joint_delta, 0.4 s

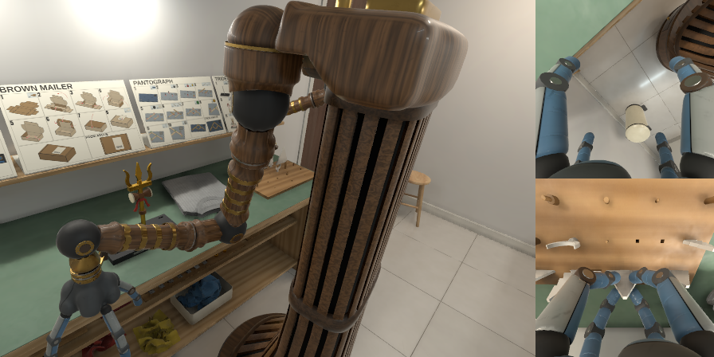R joints 74 81 -117 86 79 -58 -17, 625 -590 76, 8 -1 -100, 81 58 6, 29, tips 0 -24 178, 24 0 179, 0 24 179, -24 0 179. L joints -46 21 114 123 -20 -113 12, 305 548 68, 0 0 -100, 0 -100 0, 195, tips 0 110 179, 110 0 179, 0 -110 179, -110 0 179. Torso joints 472. Base. Camera -283 774 791, 47 -76 -45, -82 -56 10

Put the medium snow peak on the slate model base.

R495497491493498511502501t500500500i500500500m500500500r500500500 L500500501500500501500500 B500500500
